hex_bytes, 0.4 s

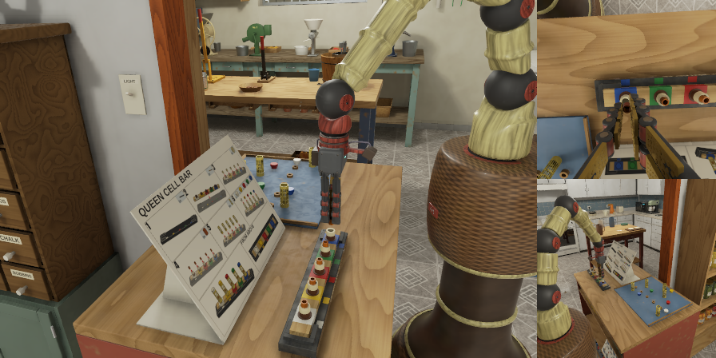R 132 486 852, 0 100 0, -31 0 -95, 10. Base. Camera 595, -2 42 91, 100 4 0

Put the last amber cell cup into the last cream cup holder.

7F17EE801800800800F1E800800800
